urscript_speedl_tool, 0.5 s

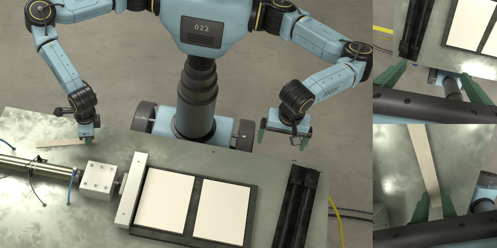R -242 1535 1031, 0 100 -1, -13 1 99, 23. L 343 1291 876, 0 100 0, -98 0 19, 110. Camera 1550, 4 81 58, 100 -5 0

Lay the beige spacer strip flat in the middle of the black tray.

speedl(in_tool([-0.012, -0.010, -0.133, 0.00, 0.00, -0.04]), a=5) # right
rq_move(255) # right
speedl(in_tool([0.000, 0.000, 0.000, 0.00, 0.00, 0.00]), a=5) # left
rq_move(0) # left
